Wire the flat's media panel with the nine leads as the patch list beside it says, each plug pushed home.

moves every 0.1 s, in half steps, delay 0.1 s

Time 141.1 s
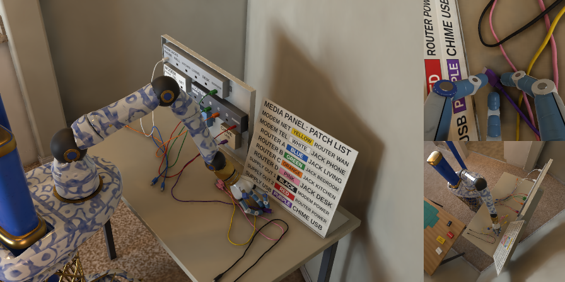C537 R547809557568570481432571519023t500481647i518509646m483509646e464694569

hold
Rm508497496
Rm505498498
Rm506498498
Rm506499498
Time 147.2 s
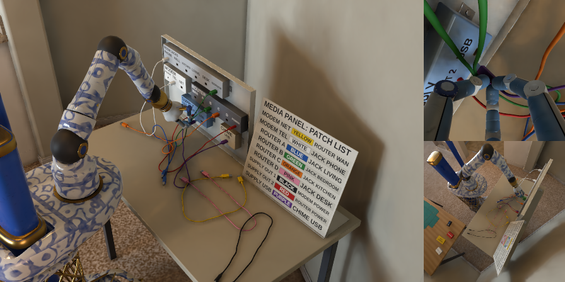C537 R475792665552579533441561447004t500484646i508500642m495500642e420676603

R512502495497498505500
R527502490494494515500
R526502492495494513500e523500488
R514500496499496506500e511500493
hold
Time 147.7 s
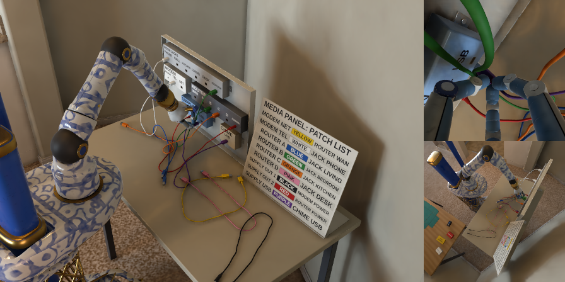C537 R479792663545584532438555443004t500484646i508500642m495500642e423676601

R500498500
hold
hold
R502500501
R505500503
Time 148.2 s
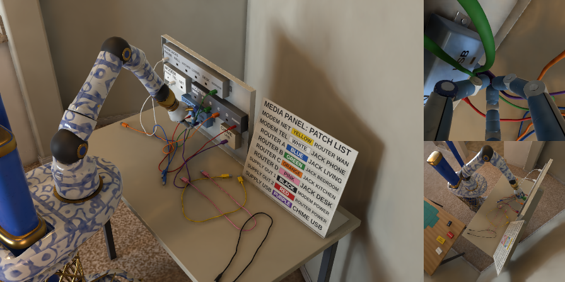C537 R479792663545584532438554443004t500484646i508500642m495500642e423676601

R508500507
R508500507
R509500505
R508498507
R509496508
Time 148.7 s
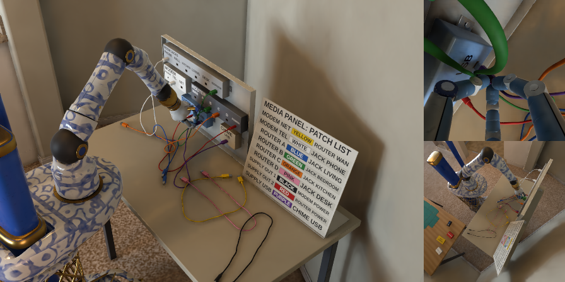C537 R481792665544584532438554443004t500484646i508501642m495500643e426677600

R511496509
R513496510t500500501
R514496512
R516496512i488494492m512494492
R518496513
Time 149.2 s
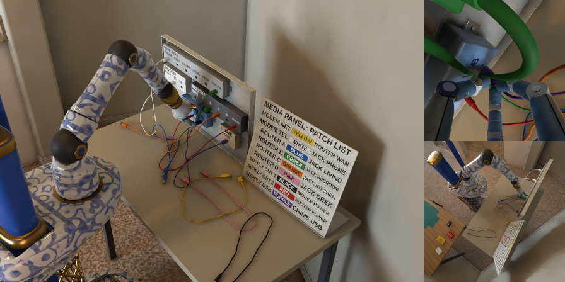C537 R483791666544584531438554443006t500485646i508507643m494505644e429678599

R518498513i489491492m511491491
Rm511492492
hold
hold
Rt500496500i506503499m494504499
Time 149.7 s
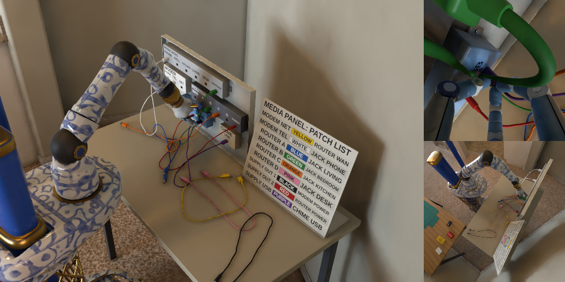C537 R484791667544584531438554443007t500485646i508508643m494506644e431678598

Ri506504499
Ri507503499m493503499
Ri509500499m493503499
Ri510497498m492504500
Ri509499501m496502502
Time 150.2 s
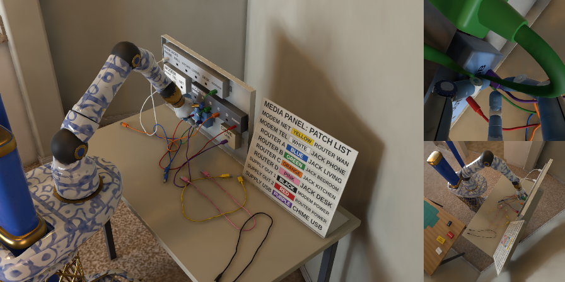C537 R485791668544584532438554443018t500485645i515511641m487510642e431679598

Rt500494503i502501503
Rt500491504i498502503m501499502
Rt500488505
Rt500493503i497499502m501499501
Rt500496501m500499501
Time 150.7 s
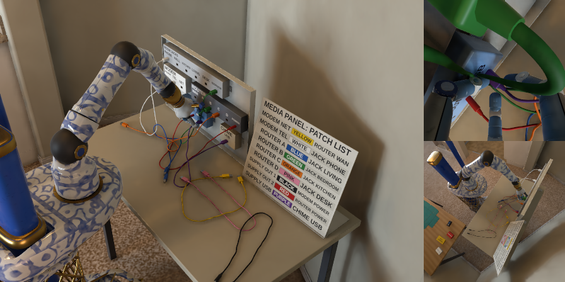C537 R485791667545584532438554443023t500483646i518512643m484511644e431679599

Rt500497500i498498502m499499501
R500496500500502500500t500497501i499498502m499499502
R487474490500508500500
R471446478499514502500
R458420469497518505500
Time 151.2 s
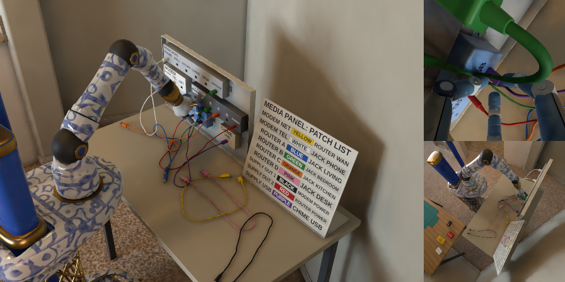C537 R483787666546584530436554446022t500482646i517510646m483510647e429677598

R452408463496522507500
R450402450496528507500
R452404440496532507500
R463416421498538508500
R477434404498544508500
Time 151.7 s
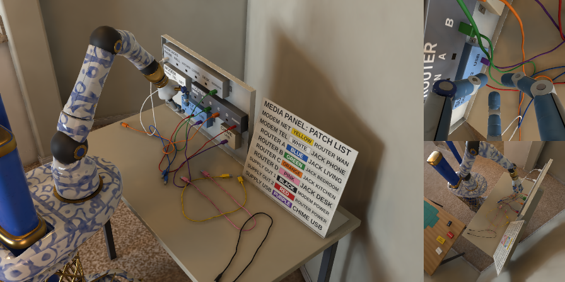C537 R471762653547587518422550463023t500481647i517510647m483510647e420659583

R493454392495548504500
R504472382496548500500
R513488378496548495500
R519498375495548493500
R525506378494546487500
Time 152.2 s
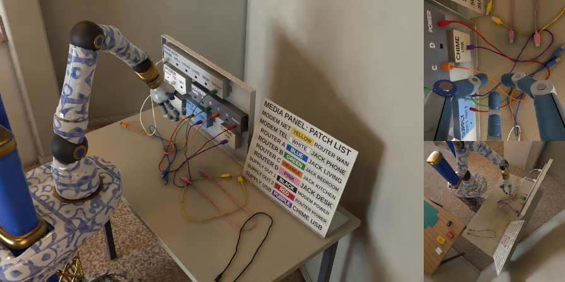C537 R471753621550586496413550499023t500481647i517510647m483510647e411649568

R528516380491546483500
R533526383489546482500
R538532386490548481500
R542538388492550482500
R545542390494550483500
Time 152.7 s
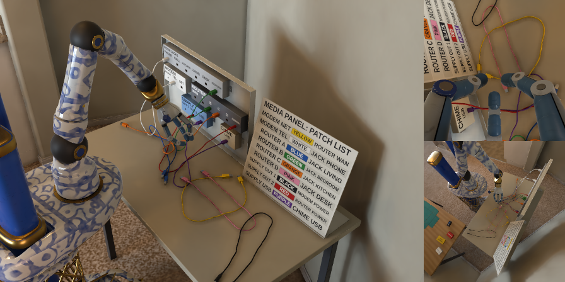C537 R479759589555577468429563530023t500481647i517510647m483510647e411648567

R548544394496554486500
R550544395500558488500
R551544393503560488500
R551542393506562490500
R551540393508562491500
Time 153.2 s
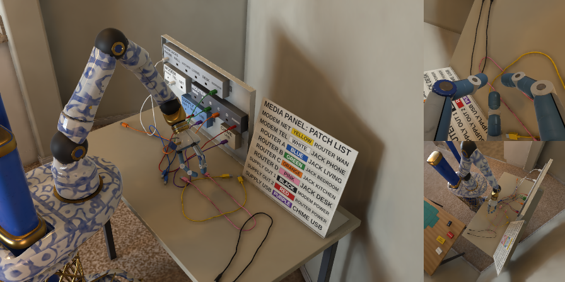C537 R492771559538571442461570560023t500481647i517510647m483510647e426657575

R551538393509562492500
R552538391508562493500
R550538390505560496500
R549536392503556499500
R548536389502556501500
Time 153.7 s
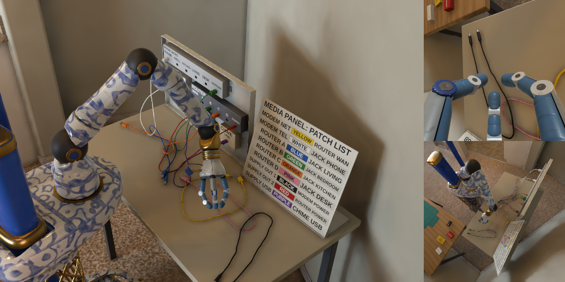C537 R505782529505574433506567574023t500481647i517510647m483510647e448670569

R547536386500552504500
R544538392498548508500
R536542403497544510500
R528546417498536508500
R513550445498526503500
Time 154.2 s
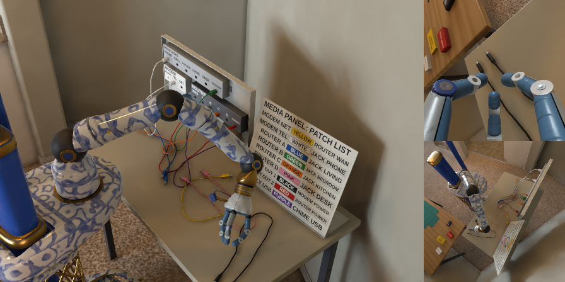C537 R515793501468572438534570563023t500481647i517510647m483510647e469696551

R502550473499516502500
R499530490
R499510497
R499500502499500497500
hold
